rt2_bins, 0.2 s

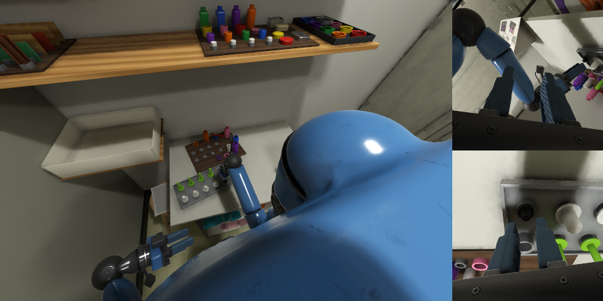R 414 -294 865, 26 2 -97, -5 100 0, 24. L 241 10 1021, -18 -92 -36, 87 3 -50, 36. Base. Head -38 52. Camera 89 -46 1638, 48 -38 -79, -62 -78 0

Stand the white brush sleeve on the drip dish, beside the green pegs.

0 129 128 129 128 128 130 190 128 128 128 128 128 128 158 128 128 128 128 128
